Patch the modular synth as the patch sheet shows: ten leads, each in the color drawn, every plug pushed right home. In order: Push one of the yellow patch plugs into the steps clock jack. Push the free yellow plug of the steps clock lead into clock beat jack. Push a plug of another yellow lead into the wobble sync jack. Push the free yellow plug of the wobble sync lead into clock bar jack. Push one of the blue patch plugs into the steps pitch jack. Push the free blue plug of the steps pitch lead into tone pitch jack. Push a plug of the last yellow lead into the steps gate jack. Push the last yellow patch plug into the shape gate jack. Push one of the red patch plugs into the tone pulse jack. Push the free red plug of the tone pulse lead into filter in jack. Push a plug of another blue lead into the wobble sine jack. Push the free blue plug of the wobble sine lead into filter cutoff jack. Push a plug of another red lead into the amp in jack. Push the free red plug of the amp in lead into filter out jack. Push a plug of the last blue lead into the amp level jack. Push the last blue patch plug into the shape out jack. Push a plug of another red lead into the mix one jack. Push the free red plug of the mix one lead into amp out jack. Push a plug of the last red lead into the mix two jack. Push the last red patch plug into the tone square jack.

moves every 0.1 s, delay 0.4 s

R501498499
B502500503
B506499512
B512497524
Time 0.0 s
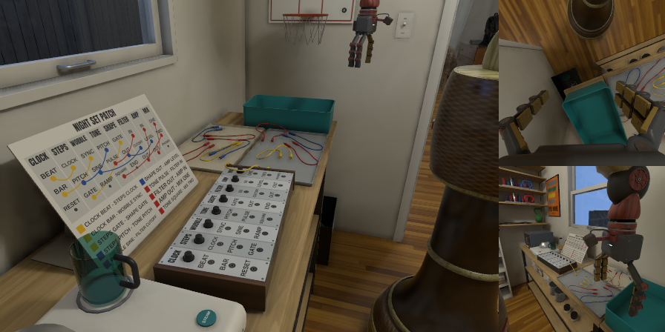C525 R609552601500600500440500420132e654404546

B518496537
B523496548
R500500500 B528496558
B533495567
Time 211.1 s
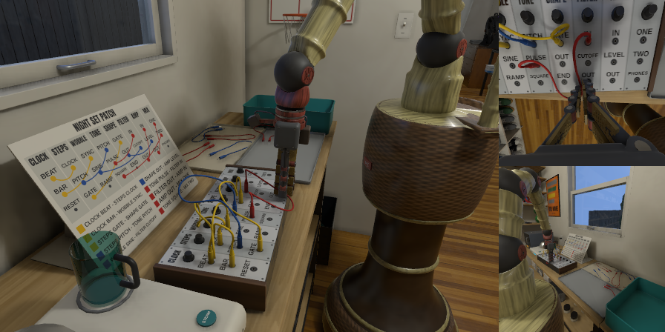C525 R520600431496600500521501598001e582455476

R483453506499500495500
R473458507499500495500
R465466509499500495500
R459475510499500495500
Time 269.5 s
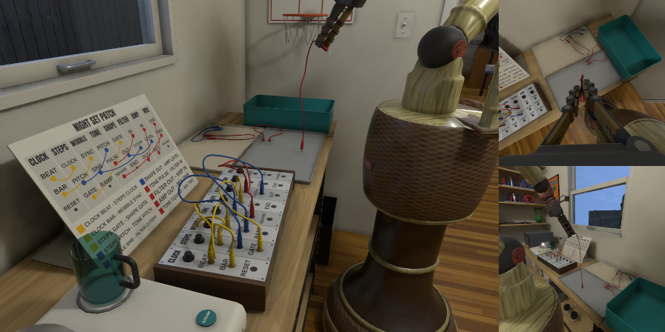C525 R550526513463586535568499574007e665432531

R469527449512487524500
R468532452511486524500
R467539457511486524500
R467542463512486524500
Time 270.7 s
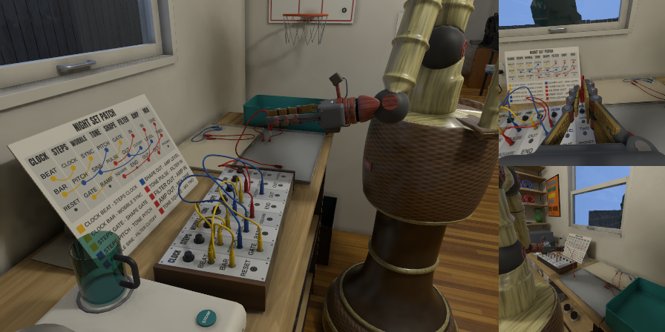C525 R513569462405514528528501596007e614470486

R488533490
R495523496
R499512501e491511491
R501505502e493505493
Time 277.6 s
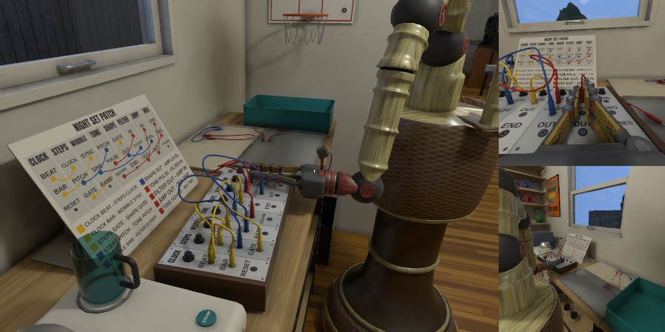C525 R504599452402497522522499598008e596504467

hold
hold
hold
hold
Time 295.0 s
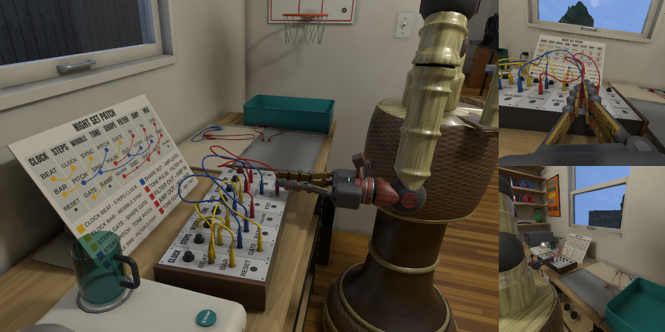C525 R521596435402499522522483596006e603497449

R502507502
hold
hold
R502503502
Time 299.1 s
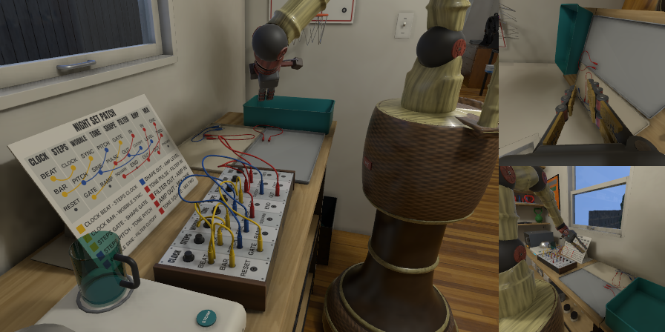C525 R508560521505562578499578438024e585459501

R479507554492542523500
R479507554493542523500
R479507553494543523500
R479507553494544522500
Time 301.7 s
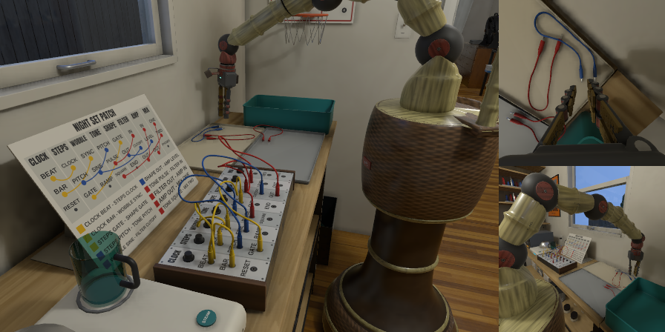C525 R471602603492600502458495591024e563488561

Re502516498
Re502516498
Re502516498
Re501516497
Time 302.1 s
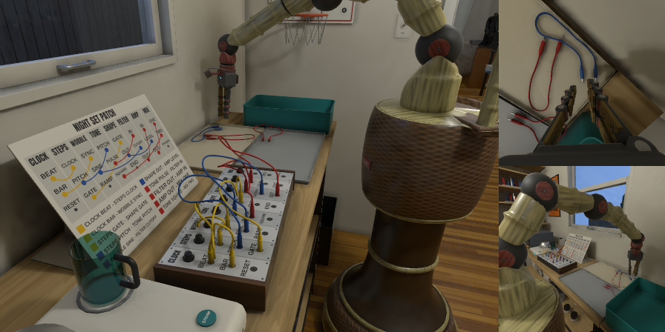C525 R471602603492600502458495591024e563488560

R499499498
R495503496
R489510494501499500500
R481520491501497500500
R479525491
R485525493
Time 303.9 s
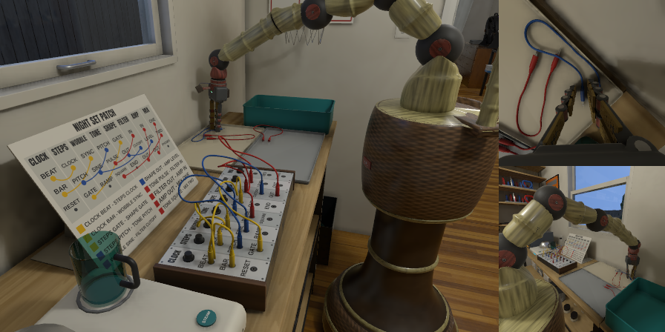C525 R462615599492600503455494589024e556502560

hold
hold
hold
hold
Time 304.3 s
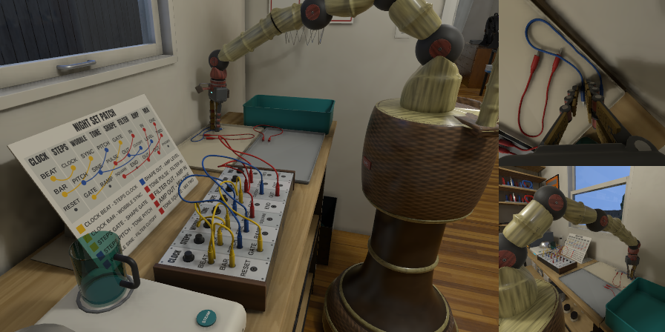C525 R461616599492600503455494589010e556502560

hold
hold
R502489499
R503478498
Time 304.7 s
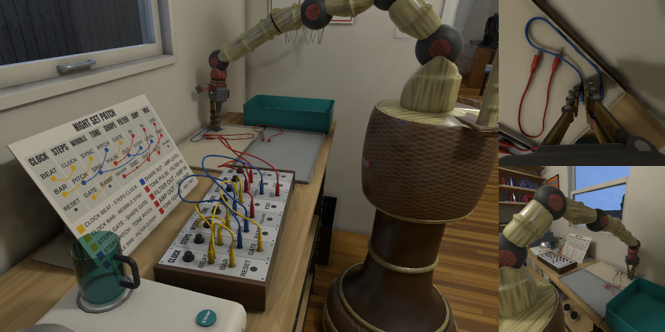C525 R461616599492600503455493589008e556502560

R504457498
R506441497
R506430497500497500500
R507429497501492499500
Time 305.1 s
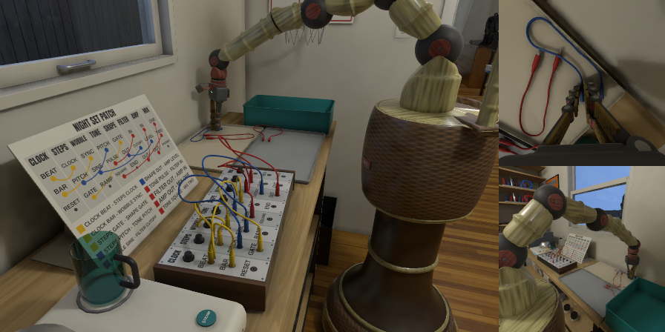C525 R462613599491600503455493589008e557499559

R507431497502485498500
R507432496503479498500
R508434495504474498500
R509434494505470497500
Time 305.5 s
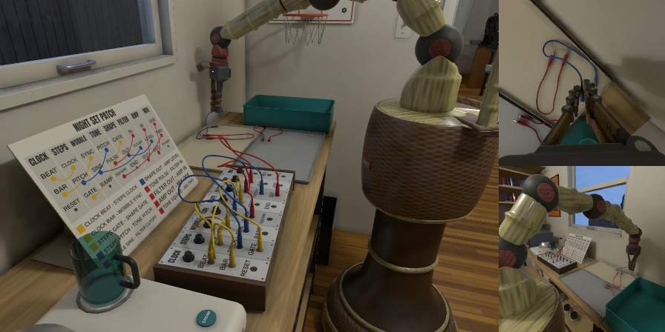C525 R464588598491599504451492587008e563483557

R510436494506465496500
R509437494507461496500
R509437494508455495500
R509437493508449494500
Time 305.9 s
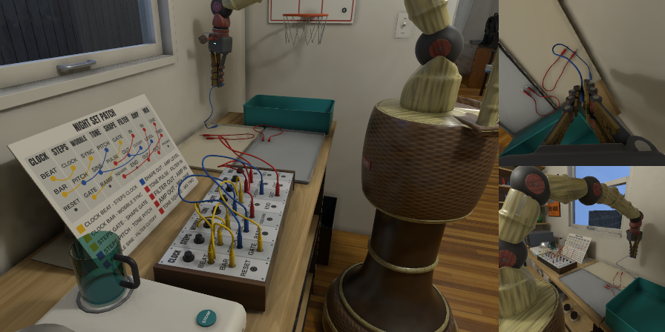C525 R467561597491599506424489564008e569469553

R510437491509446494500
R512440490510445493500
R515446487510444493500
R519453483510444492500
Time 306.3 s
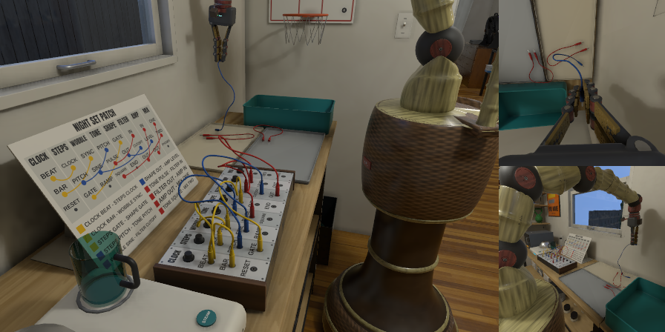C525 R470540595491599511402490516008e573460550

R522465480511445491500
R526475477512445490500
R530486474512445490500
R533492471512445490500
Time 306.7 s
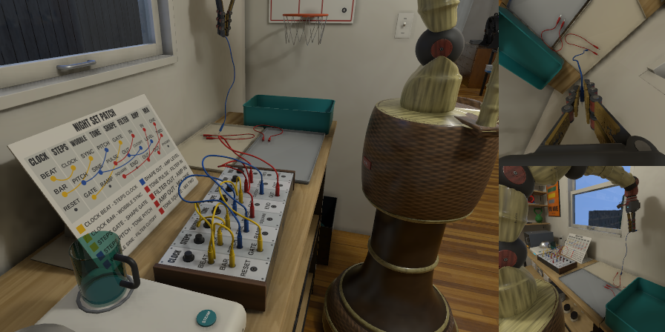C525 R475517591489598517419501441008e581449544

R537497469513446489500
R540498466513446488500
R543498463514446487500
R545498462515446487500
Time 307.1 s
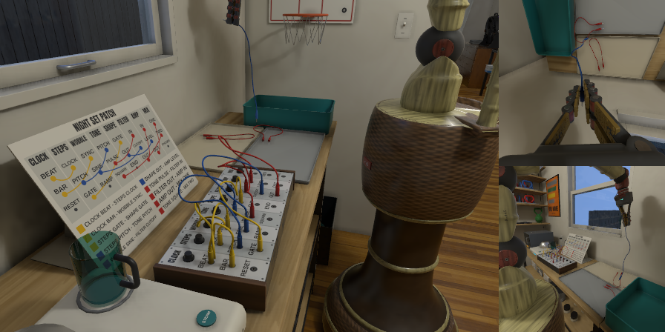C525 R486508582485596523486521403008e595439536

R547498461515447487500
R547498461515448486500
R548498461516449486500
R548498461517451486500
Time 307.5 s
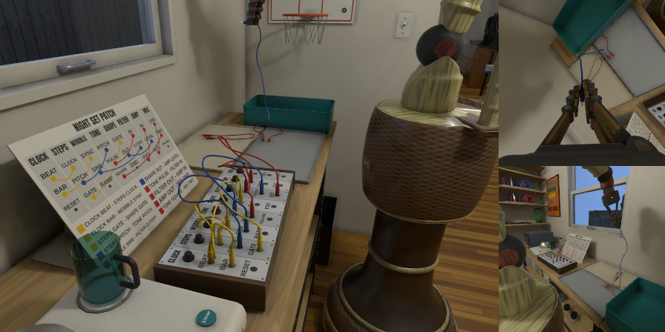C525 R502508568479593529559536428008e616432527

R548498460515456487500
R546498461513461488500
R541499467511467490500
R535499473509472492500
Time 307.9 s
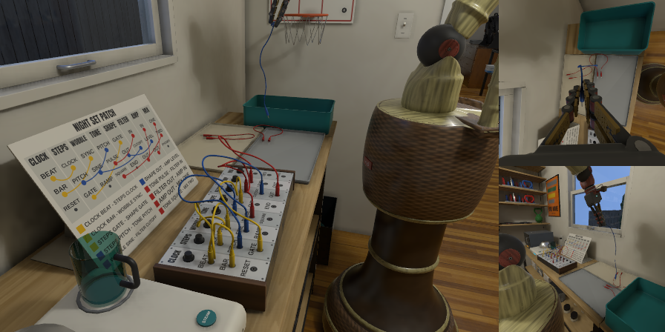C525 R525508550471589534596529506008e648430521

R529499477508477493500
R525498479507481494500
R523498481505486495500
R520498484503491496500
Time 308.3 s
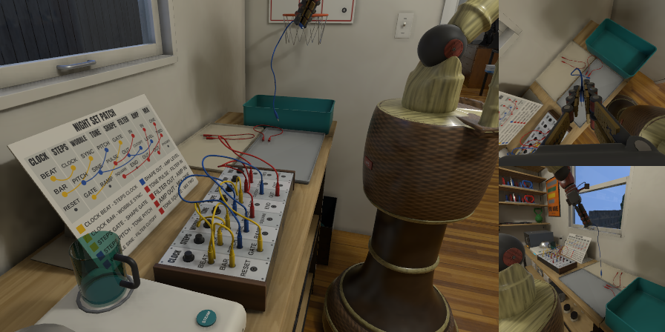C525 R542508536465587535583511555008e668432524

R515498489501495498500
R508498494500498499500
R504498498
hold
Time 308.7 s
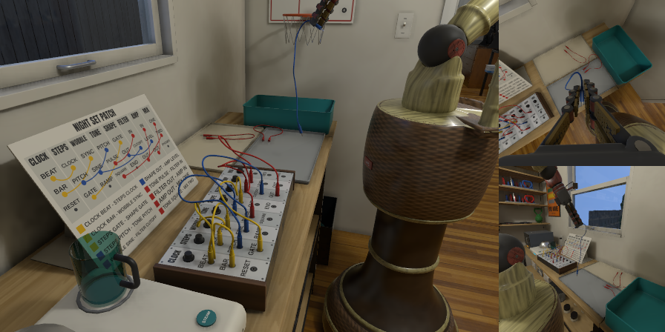C525 R551508529463586535570501572008e676434528

hold
hold
hold
hold
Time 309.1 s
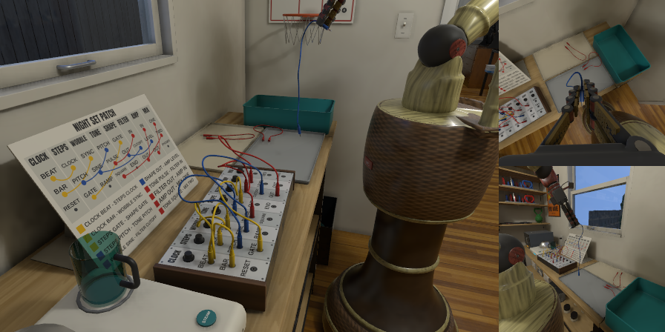C525 R554508526463587534567499574008e679435531

R501498502
R501499503
R501499503
hold
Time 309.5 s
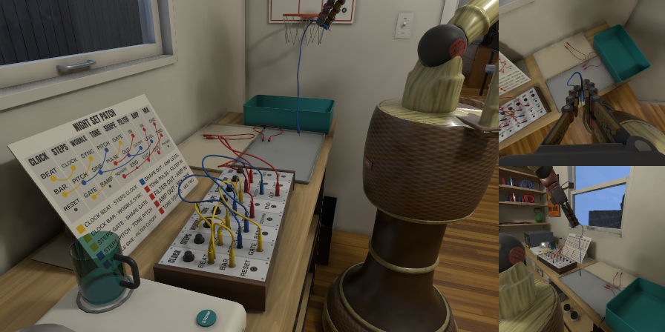C525 R554508526463587534568500574008e679435531

Re500516500
Re500516500
hold
hold
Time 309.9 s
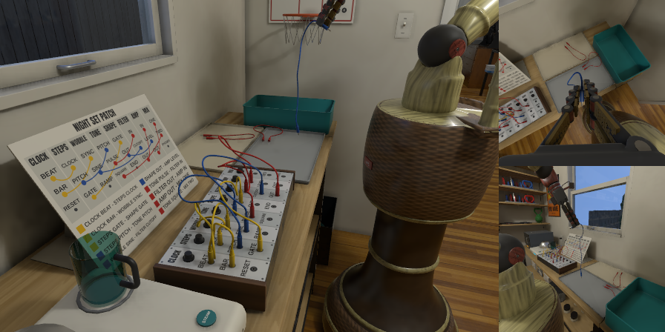C525 R554508527463587534568500574008e679435531

hold
Re499504500
hold
hold
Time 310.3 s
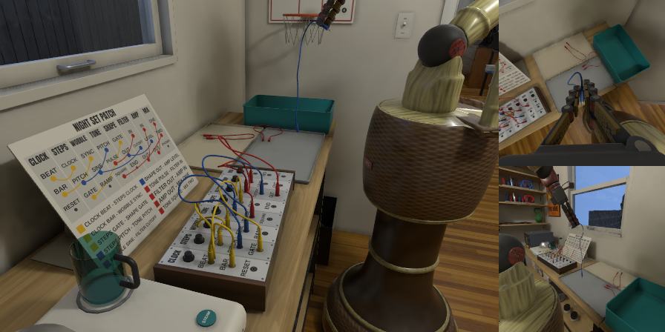C525 R554508527463587534568500574008e679438531

hold
hold
hold
hold
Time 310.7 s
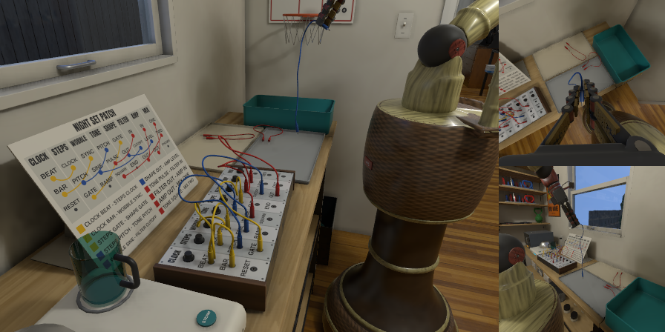C525 R554508527463587534568500574008e679439531

hold
hold
hold
hold
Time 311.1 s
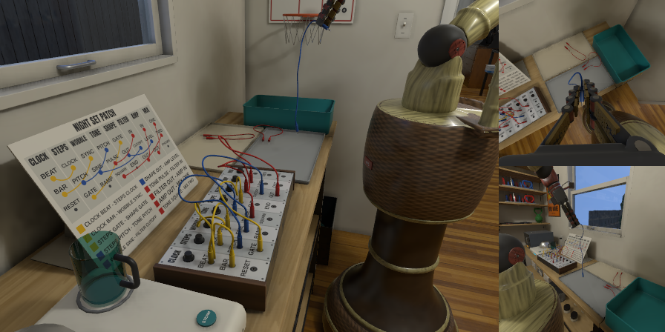C525 R554508527463587534568500574008e679439531

hold
hold
hold
hold
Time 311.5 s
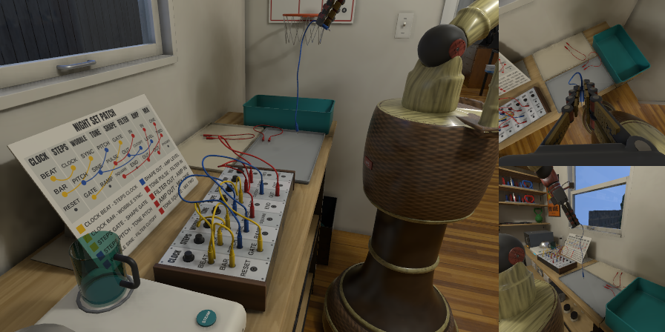C525 R554508527463587534568500574008e679439531

R501499501
R501503500
R500510497
R500526492
R498539484
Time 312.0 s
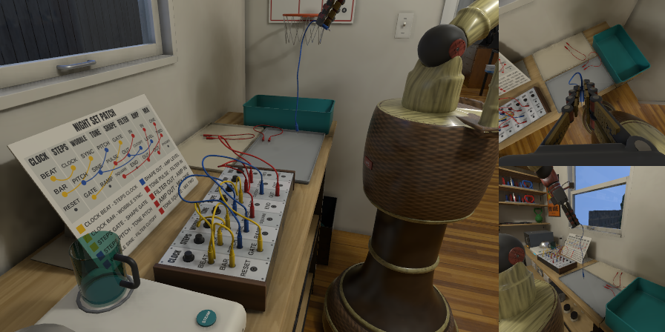C525 R554508527463587534568500574008e679439531

R493543470
R486538457500499501500
R481532447502497505500
R478528443505494510500
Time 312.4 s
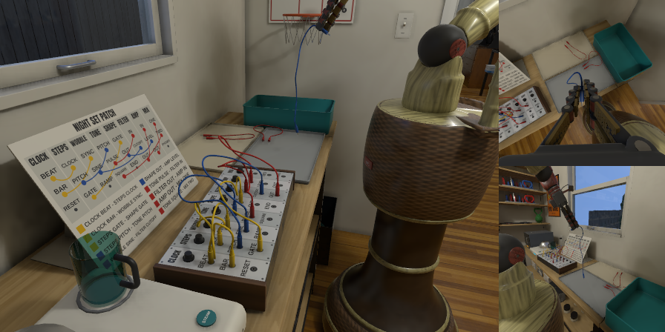C525 R554513525463587534568499574008e677439532

R477525442508491517500
R478525443510488522500
R477527445511487524500
R475531448512486525500
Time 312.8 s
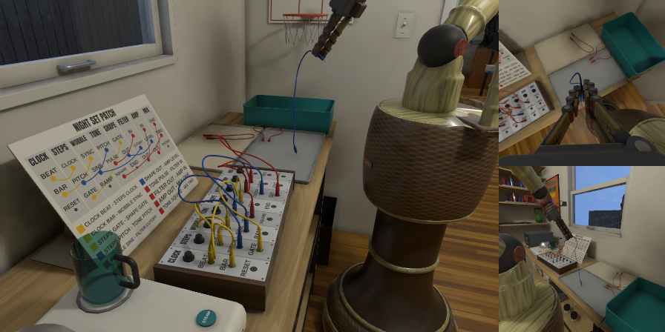C525 R549530509461585536567499574008e662438532

R473537454512486525500
R473541460512486524500
R476538470510488521500
R481532478508490517500
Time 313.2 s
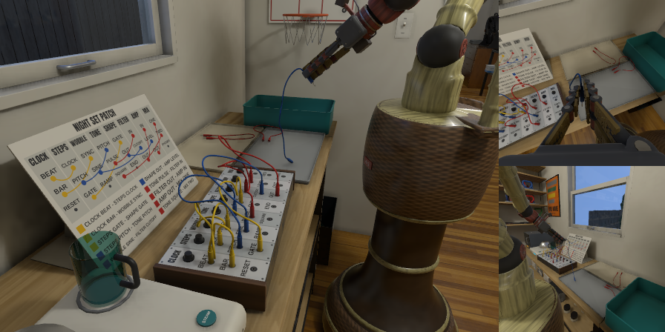C525 R540541485435565540556504583008e645443524

R484527483507491515500
R484527483507492514500
R483529483507492513500
R483530482507492513500
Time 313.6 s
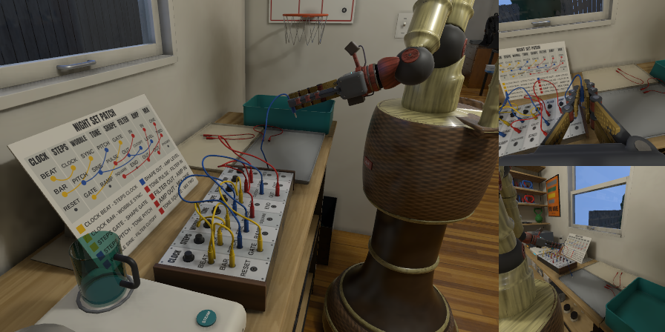C525 R529557468413534535539505592008e630458503

R483532482505493511500
R482539481503496507500
R484540484502498504500
R490534490e478533475
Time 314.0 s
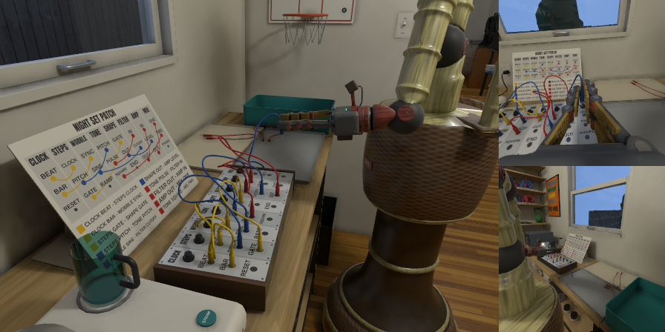C525 R522570460405512528528502596008e620473488

R496523497500499500500e483517480
R499512501
R501505503
R501500502
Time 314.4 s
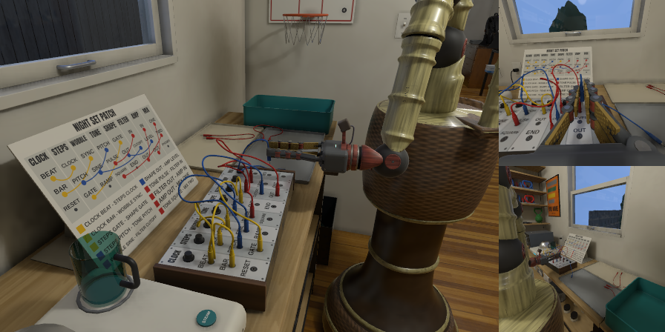C525 R515586451403500523523500597008e609492474

hold
hold
hold
R500502501501500500500
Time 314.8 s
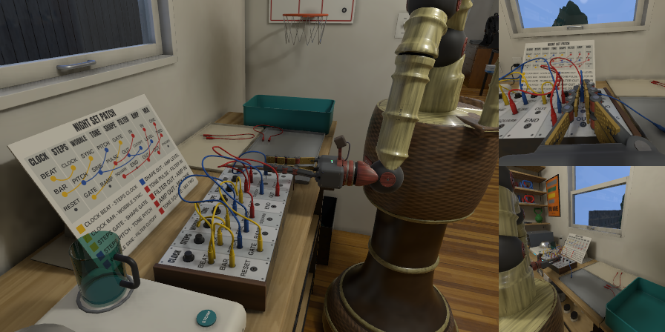C525 R514593451402500522522500598008e605497469

R500505501502500500500
R500506501
R500504500
R501505501
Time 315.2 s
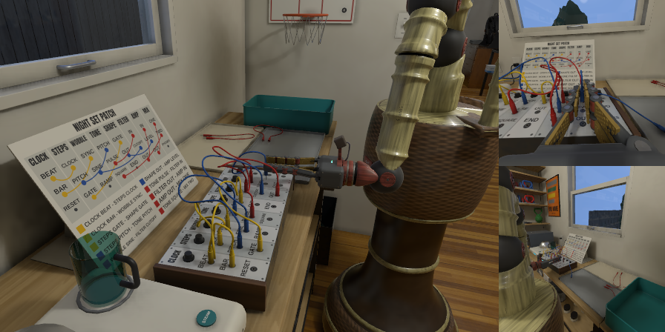C525 R514593450402500522522500598008e605497469

R501506501
R502507501
R502509501
R502509501
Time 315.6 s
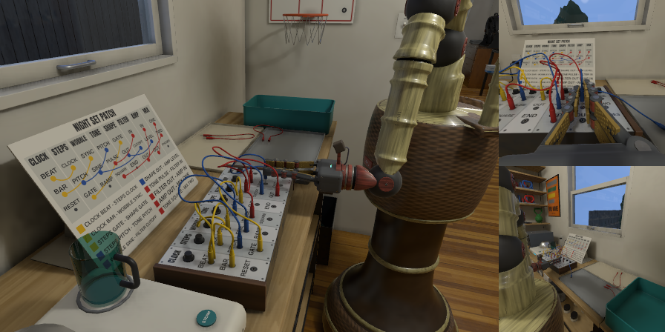C525 R513596450402500522522498598008e604499468

R502511501
R501510501
Re491496487
Re491494488
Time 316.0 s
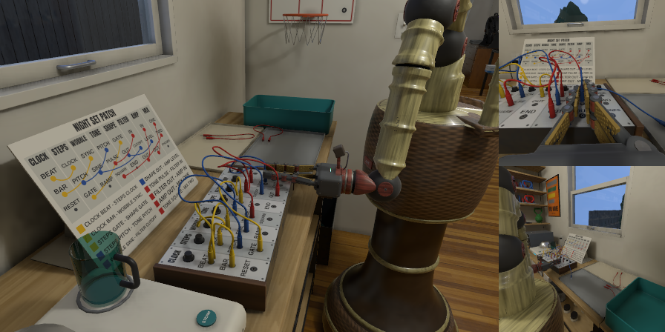C525 R514598450402498522522498598008e603502467

Re494495490
hold
hold
R501503501
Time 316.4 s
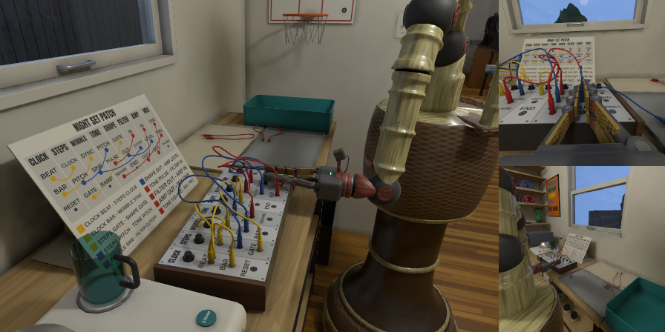C525 R514600450403497522522498597008e602504465

R501500501500499497510
R501500501500499497509
hold
R501499501499500499500
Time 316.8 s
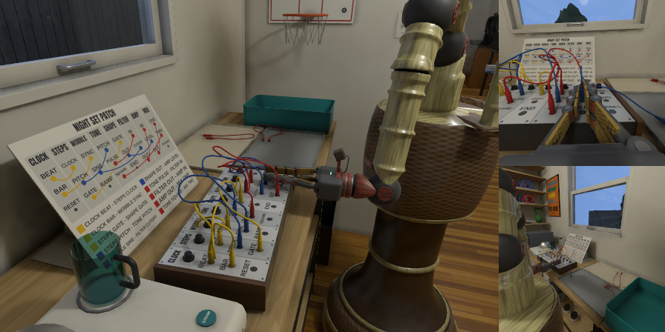C525 R514600450403497522522498597008e601503463

hold
hold
R503498501
R507498500
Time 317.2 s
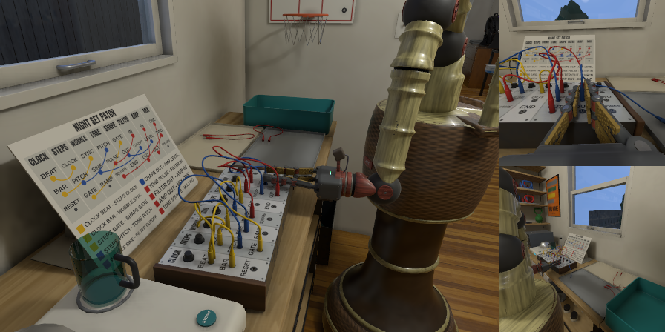C525 R513601450402500521521497598017e601502464

R515497498
R532496493
R548492490500500500507
R549477491
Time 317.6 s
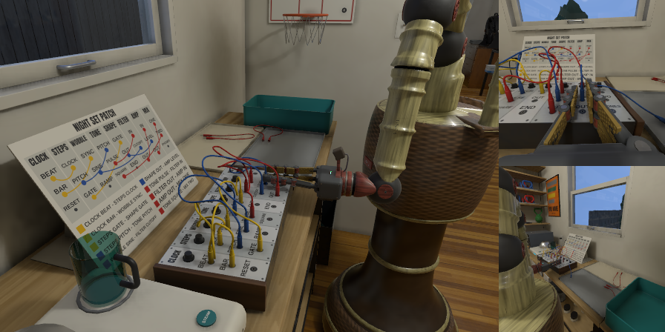C525 R514600450402500522522498598017e602501464

R539459495
R522443500499501500500
R510436505496503500500
R504437506485511500500
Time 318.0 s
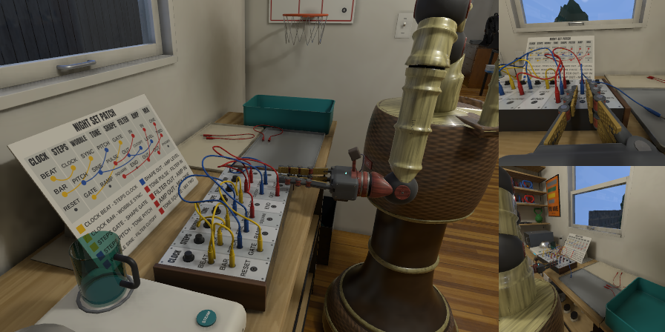C525 R526599448402500521521498598017e609499461

R504444506473519500500
R503453505465525502500
R503462508463529504500
R501469513463531506500
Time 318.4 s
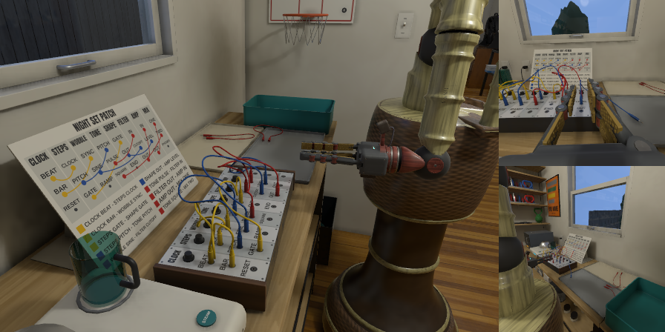C525 R537576448403502523523501597024e620475469

R500473518463531508500
R500478525465532511500
R500483529466534513500
R498490531468535515500
